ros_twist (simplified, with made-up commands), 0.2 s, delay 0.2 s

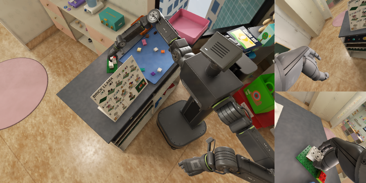R 413 -606 118, -1 1 -100, 97 -26 -2, 26, tips 13 18 104, 21 57 105, 6 58 105, -9 36 47, -18 35 43. L 382 299 361, 0 0 -100, -97 26 0, 30, tips 13 -10 104, 12 -69 105, 5 -37 63, -8 -34 55, -17 -32 50. Base. Camera 555 240 1157, -16 -42 -89, -89 45 -6

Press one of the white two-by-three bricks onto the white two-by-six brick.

right_twist: {linear: {x: 0.007, y: -0.004, z: -0.010}, angular: {x: -0.01, y: 0.00, z: -0.02}}
right_gripper: {position: 0.011}
right_thumb: {thumb_x: 0.000, thumb_y: 0.000, thumb_z: 0.000}
right_index: {index_x: 0.000, index_y: 0.000, index_z: 0.000}
right_middle: {middle_x: 0.000, middle_y: 0.000, middle_z: 0.000}
right_ring: {ring_x: 0.000, ring_y: 0.000, ring_z: 0.000}
right_little: {little_x: 0.000, little_y: 0.000, little_z: 0.000}
left_twist: {linear: {x: -0.003, y: -0.003, z: 0.002}, angular: {x: 0.00, y: 0.00, z: 0.00}}
left_gripper: {position: 0.030}
left_thumb: {thumb_x: 0.000, thumb_y: 0.000, thumb_z: 0.000}
left_index: {index_x: 0.000, index_y: 0.000, index_z: 0.000}
left_middle: {middle_x: 0.000, middle_y: 0.000, middle_z: 0.000}
left_ring: {ring_x: 0.000, ring_y: 0.000, ring_z: 0.000}
left_little: {little_x: 0.000, little_y: 0.000, little_z: 0.000}
cmd_vel: {linear: {x: 0.000, y: 0.000}, angular: {z: 0.00}}
